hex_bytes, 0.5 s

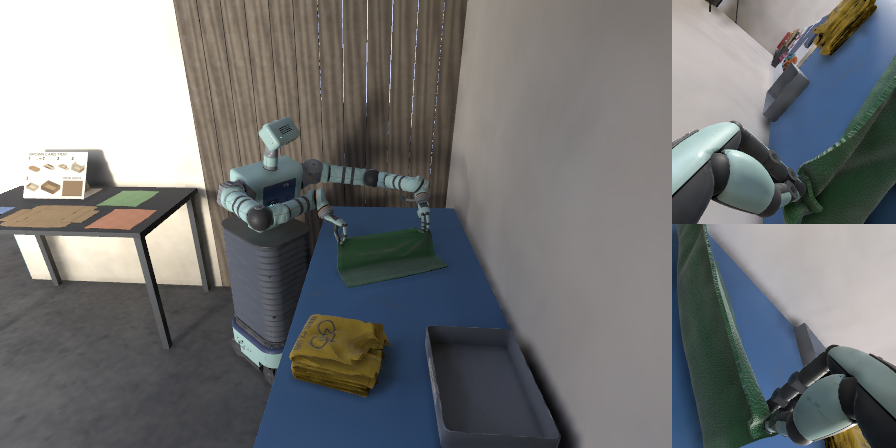R 5 717 1387, 8 96 -27, 78 -23 -58, 0, tips 10 30 105, 18 40 105, 4 44 106. L 364 717 1490, 8 96 -28, -5 28 96, 0, tips 11 -35 104, 17 -34 102, 3 -44 107. Base. Camera 848, -1 42 91, 100 2 0

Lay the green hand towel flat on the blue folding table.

9496408F68E78AE804FFF80080080080080080080080080087CA1C8FC6E084A91BFFF800800800800800800800800800800800800
